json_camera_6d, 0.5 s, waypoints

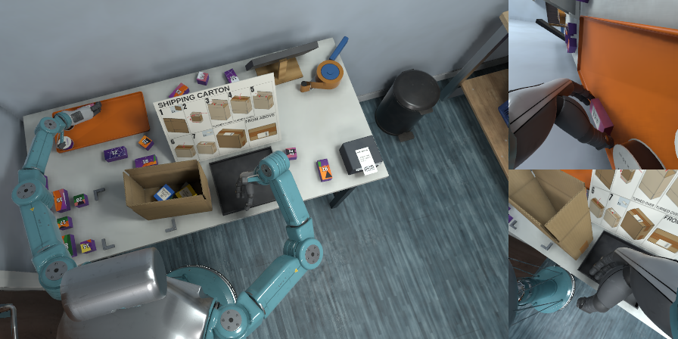R -35 102 1270, -22 86 46, -36 -51 78, 53, tips 15 13 124, 21 81 125, 4 81 125. L -674 -238 1550, -23 -38 90, -93 34 -10, 80, tips 15 1 125, 21 -94 125, 4 -95 125. Base. Camera 2226, -1 -30 -96
{"right": {"position": [-0.035, 0.102, 1.270], "rotation": [-0.907, -0.003, -0.421, -0.362, -0.507, 0.783], "gripper": 0.053, "thumb": [0.015, 0.013, 0.124], "index": [0.021, 0.081, 0.125], "middle": [0.004, 0.081, 0.125]}, "left": {"position": [-0.674, -0.238, 1.550], "rotation": [0.269, 0.861, 0.432, -0.934, 0.342, -0.099], "gripper": 0.080, "thumb": [0.015, 0.001, 0.125], "index": [0.021, -0.094, 0.125], "middle": [0.004, -0.095, 0.125]}, "base": [0.000, 0.000, 0.000]}

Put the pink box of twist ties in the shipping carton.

{"right": {"position": [-0.035, 0.102, 1.270], "rotation": [-0.907, -0.003, -0.421, -0.362, -0.507, 0.783], "gripper": 0.053, "thumb": [0.015, 0.013, 0.124], "index": [0.021, 0.081, 0.125], "middle": [0.004, 0.081, 0.125]}, "left": {"position": [-0.674, -0.238, 1.550], "rotation": [0.269, 0.861, 0.431, -0.934, 0.342, -0.099], "gripper": 0.069, "thumb": [0.015, -0.004, 0.124], "index": [0.021, -0.084, 0.125], "middle": [0.004, -0.087, 0.125]}, "base": [0.000, 0.000, 0.000]}
